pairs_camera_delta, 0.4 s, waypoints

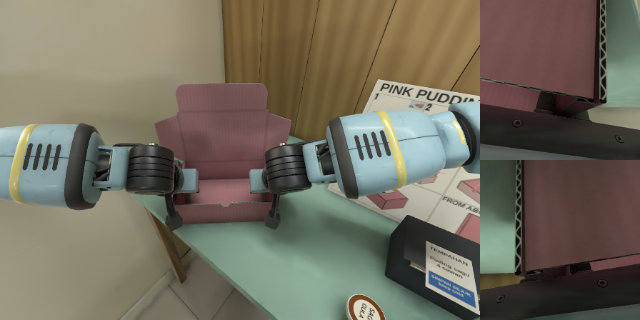R 76 72 532, -1 26 96, -100 4 -2, 18. L -149 73 525, -2 27 96, -100 3 -3, 9. Base. Head 0 38. Camera 408, 0 -79 -61

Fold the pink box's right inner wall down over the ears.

R: position x=+1 y=+11 z=+11 rotation rx=+0.8 ry=+1.6 rz=-0.9 grip=+2 | L: position x=+2 y=-1 z=+0 rotation rx=+0.5 ry=+1.4 rz=-0.2 grip=-9 | base forward=+0 left=+0 turn_left=+0.0
